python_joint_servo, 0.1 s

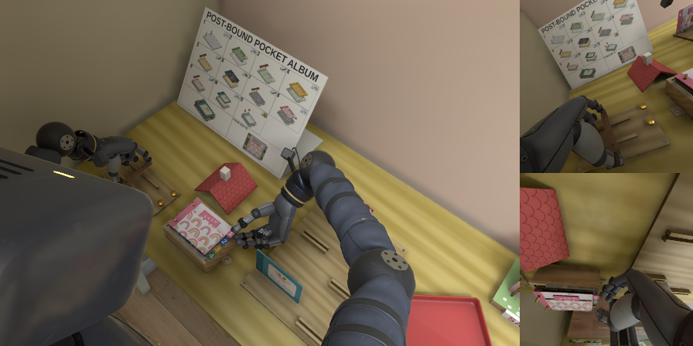R joints 61 5 -85 44 111 -93 84, 444 50 77, -76 64 -12, -10 -30 -95, 18, tips 15 31 124, 24 63 126, 7 63 125, -10 40 66, -22 39 60. L joints -2 31 12 101 49 -69 -10, 479 362 55, -2 -20 -98, -99 14 0, 56, tips 15 0 125, 15 -96 125, 7 -45 63, -10 -43 56, -22 -42 51. Torso joints 767. Base. Camera 61 -177 896, 54 26 -80, 45 -89 2
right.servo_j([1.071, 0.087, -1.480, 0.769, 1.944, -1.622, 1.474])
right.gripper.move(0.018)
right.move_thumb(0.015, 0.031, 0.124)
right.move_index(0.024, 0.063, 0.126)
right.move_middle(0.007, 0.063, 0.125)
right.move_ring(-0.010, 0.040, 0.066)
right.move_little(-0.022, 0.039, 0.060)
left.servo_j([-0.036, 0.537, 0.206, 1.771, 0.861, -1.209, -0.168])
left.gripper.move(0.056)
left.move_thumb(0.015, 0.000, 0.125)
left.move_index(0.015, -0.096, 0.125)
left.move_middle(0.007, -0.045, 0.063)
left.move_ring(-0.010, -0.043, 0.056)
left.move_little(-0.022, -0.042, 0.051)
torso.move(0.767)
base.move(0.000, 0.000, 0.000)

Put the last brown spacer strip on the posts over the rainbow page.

right.servo_j([1.071, 0.095, -1.479, 0.757, 1.942, -1.631, 1.456])
right.gripper.move(0.020)
right.move_thumb(0.015, 0.030, 0.124)
right.move_index(0.024, 0.064, 0.125)
right.move_middle(0.007, 0.065, 0.125)
right.move_ring(-0.010, 0.041, 0.065)
right.move_little(-0.021, 0.039, 0.060)
left.servo_j([-0.046, 0.502, 0.184, 1.850, 0.820, -1.250, -0.116])
left.gripper.move(0.040)
left.move_thumb(0.016, -0.015, 0.125)
left.move_index(0.016, -0.081, 0.128)
left.move_middle(0.007, -0.045, 0.062)
